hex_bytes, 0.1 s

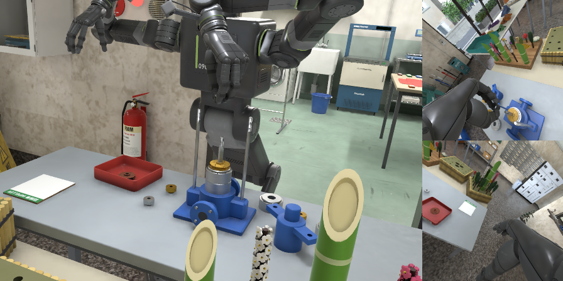R -377 132 1250, 0 100 0, -50 0 -87, 96, tips 15 -12 123, 21 106 124, 4 106 125, -13 107 122, -28 104 102. L 30 164 807, 0 100 0, -58 0 82, 9, tips 15 -34 124, 24 -59 126, 6 -57 125, -10 -43 56, -22 -42 51. Base. Camera 455, 2 31 95, 100 -7 0

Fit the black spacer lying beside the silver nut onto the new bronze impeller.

8008008008008008000008008008008008008008008008008008008008008008007E77ED89F8018117E0FFF800800800800800800800800800800800800800800800800800800
